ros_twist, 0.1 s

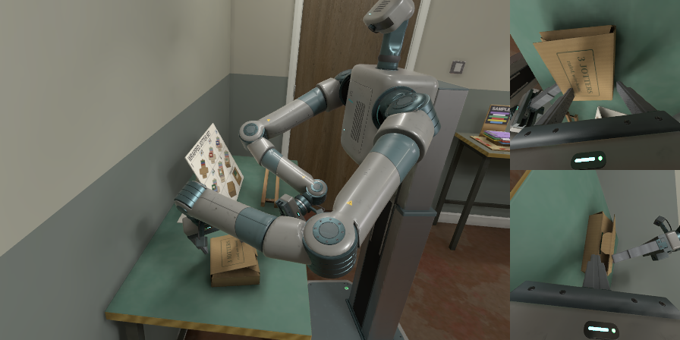R 440 196 48, 76 46 -46, 50 3 86, 0. L 557 221 63, -27 -44 -86, 94 6 -33, 104. Base. Camera 540 1001 670, -8 -91 -42, -100 6 5

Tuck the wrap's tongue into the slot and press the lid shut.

right_twist: {linear: {x: -0.024, y: 0.079, z: 0.019}, angular: {x: -0.03, y: -0.12, z: 0.00}}
right_gripper: {position: 0.000}
left_twist: {linear: {x: 0.000, y: 0.000, z: 0.000}, angular: {x: 0.00, y: 0.00, z: 0.00}}
left_gripper: {position: 0.104}
cmd_vel: {linear: {x: 0.000, y: 0.000}, angular: {z: 0.00}}
